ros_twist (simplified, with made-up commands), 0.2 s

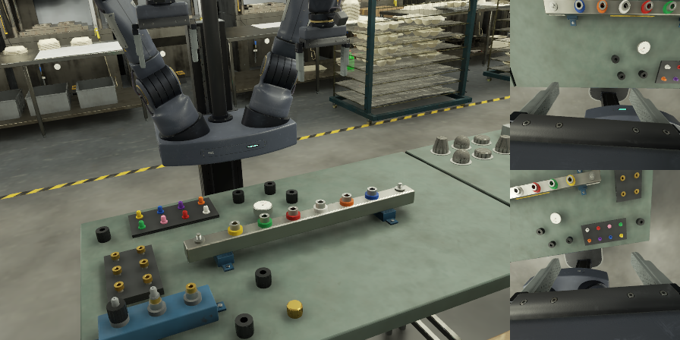R 407 -182 1268, 0 0 -100, 0 -100 0, 110. L 395 208 1185, 0 0 -100, 0 -100 0, 110. Base. Camera 1447 -261 1437, -88 22 -41, 27 96 -7

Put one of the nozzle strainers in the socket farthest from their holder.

right_twist: {linear: {x: 0.001, y: 0.006, z: 0.001}, angular: {x: 0.00, y: 0.00, z: 0.00}}
right_gripper: {position: 0.110}
left_twist: {linear: {x: 0.001, y: 0.007, z: -0.001}, angular: {x: 0.00, y: 0.00, z: 0.00}}
left_gripper: {position: 0.110}
cmd_vel: {linear: {x: 0.127, y: 0.257}, angular: {z: 0.14}}
